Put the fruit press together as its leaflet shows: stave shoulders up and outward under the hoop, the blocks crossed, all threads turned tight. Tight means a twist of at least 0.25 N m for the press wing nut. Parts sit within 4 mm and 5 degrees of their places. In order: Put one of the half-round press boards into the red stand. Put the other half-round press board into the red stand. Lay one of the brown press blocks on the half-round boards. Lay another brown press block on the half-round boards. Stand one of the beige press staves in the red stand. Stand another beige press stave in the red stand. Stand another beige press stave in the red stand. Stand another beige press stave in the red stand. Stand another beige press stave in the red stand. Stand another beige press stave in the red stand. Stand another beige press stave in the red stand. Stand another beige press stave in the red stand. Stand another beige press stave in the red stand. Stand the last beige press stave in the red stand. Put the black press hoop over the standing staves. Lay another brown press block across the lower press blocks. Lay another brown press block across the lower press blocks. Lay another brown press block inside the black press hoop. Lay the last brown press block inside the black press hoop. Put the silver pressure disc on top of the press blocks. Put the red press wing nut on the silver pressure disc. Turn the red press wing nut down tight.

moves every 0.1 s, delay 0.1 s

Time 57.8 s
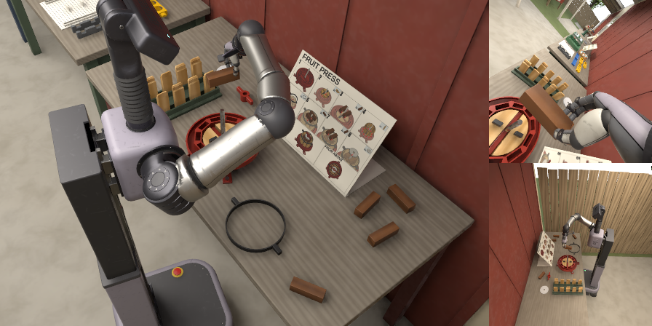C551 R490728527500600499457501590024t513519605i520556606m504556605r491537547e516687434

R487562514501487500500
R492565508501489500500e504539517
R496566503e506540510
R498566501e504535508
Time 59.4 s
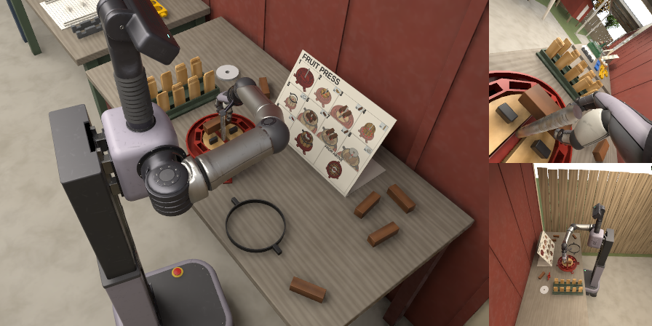C551 R484782534500600500440500580024t513520605i521556606m506557605r491537547e517717448

hold
hold
hold
R501505499499501502500
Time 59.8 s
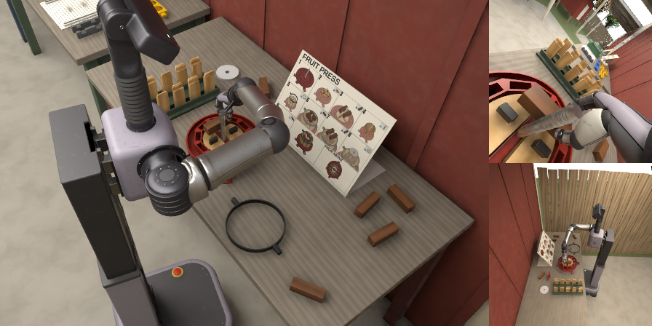C551 R484782534500600500440500580024t513520605i521556606m506557605r491537547e517717448

R502510499498501505500
R502513499
R500512499
R499510499
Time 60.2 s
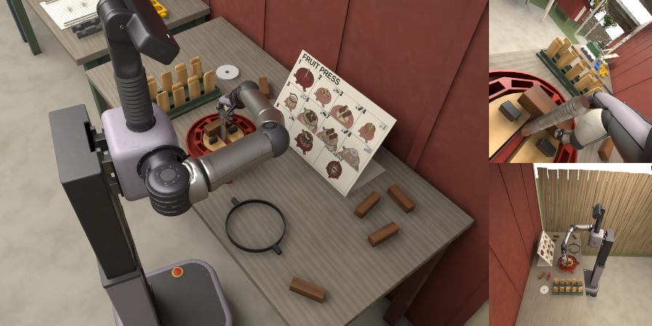C551 R485786533496600499441499581024t513520605i521556606m506557605r491537547e517721447

R498508499t503524493
R499506500
hold
R500502500
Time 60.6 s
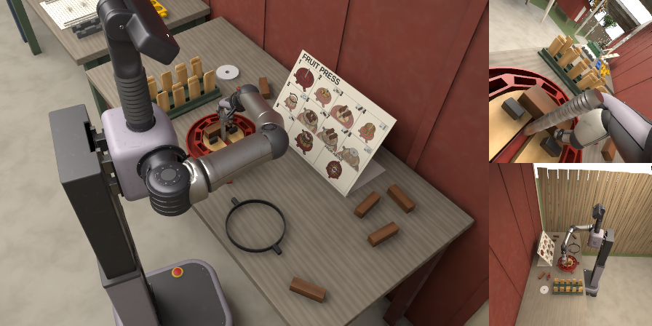C551 R484789533495600499441499581025t513519605i521556606m506557605r491537547e517722448

hold
hold
Rt502519495i498490497m499491497
Rt501506499i499497499m500497499
Rt500499500i500501500m500501500
